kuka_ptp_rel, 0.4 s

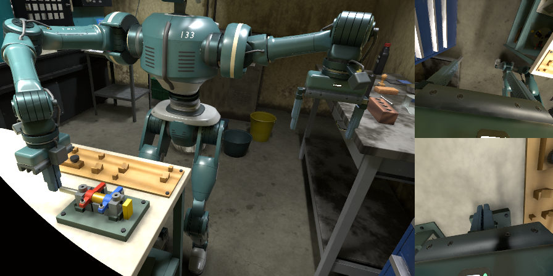R joints 95 24 -113 76 -80 71 -40, 539 -130 61, 0 0 -100, -100 0 0, 2. L joints 4 104 6 104 106 -96 15, 357 468 252, 0 0 -100, 0 -100 0, 110. Torso joints 387. Base. Camera 936 335 488, -86 -19 -47, -26 96 7

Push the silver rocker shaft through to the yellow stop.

R: PTP_REL {A1 -0.59, A2 -4.12, A3 0.74, A4 -2.19, A5 0.20, A6 0.51, A7 2.06}
R: GRIP(6.1)
L: PTP_REL {A1 0.00, A2 -0.11, A3 -0.08, A4 -0.18, A5 -0.08, A6 0.00, A7 -0.19}
